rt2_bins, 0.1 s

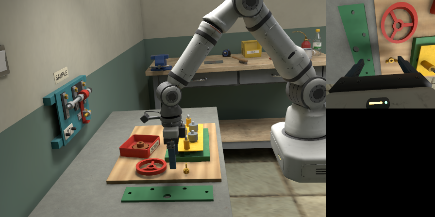R 528 186 93, 0 -1 -100, 3 -100 1, 99. Base. Camera 389 1242 589, 15 -95 -29, -99 -13 -8

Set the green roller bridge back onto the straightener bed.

0 131 142 119 128 128 128 25 128 128 128
